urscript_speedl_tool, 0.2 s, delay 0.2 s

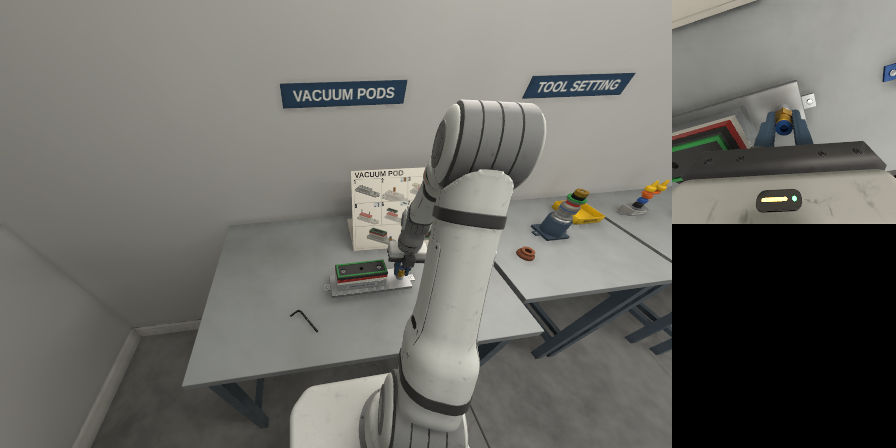R 217 645 483, 0 100 0, 100 0 -6, 23. Base. Camera 691, 0 67 74, 100 0 0

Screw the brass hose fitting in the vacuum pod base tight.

speedl(in_tool([0.000, 0.000, 0.000, 0.01, 0.02, 2.04]), a=5)
rq_move(255)
set_base([0.000, 0.000, 0.00])
